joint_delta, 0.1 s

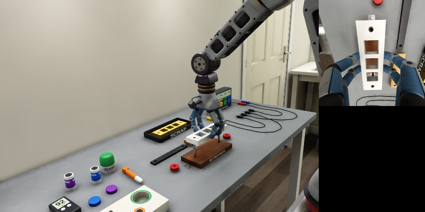R joints -4 10 123 0 47 4, 715 30 95, 0 0 -100, 100 0 0, 48, tips 18 -32 146, 18 32 146, -18 32 146, -18 -32 146. Torso joints 362. Base. Camera 189 740 483, 70 -64 -30, -69 -72 -7

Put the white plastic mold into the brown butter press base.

R499503500499498501485t500515496i500476493m500477494r500522494 B500500500
